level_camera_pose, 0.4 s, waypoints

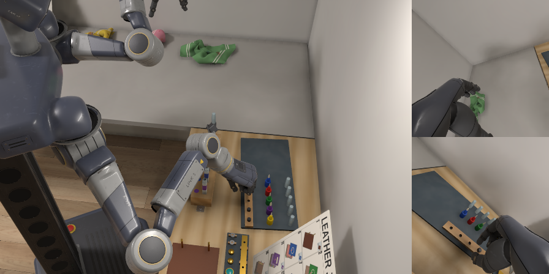R 106 957 712, -1 100 0, 100 1 4, 7, tips 15 31 124, 15 63 126, 6 43 74, -10 40 66, -21 40 59. L -125 660 1224, 0 100 0, -91 0 -40, 96, tips 15 12 123, 21 -106 124, 4 -106 125, -13 -107 122, -28 -104 102. Base. Camera 1041, 0 72 69, 100 0 0
R526739428499600500600501504007t500500500i500500500m500500500r500500500l500500500 L469665556500600500409500460096t500500500i500500500m500500500r500500500l500500500 B500500500

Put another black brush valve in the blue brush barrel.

R534744420500600501600500494007r500499501
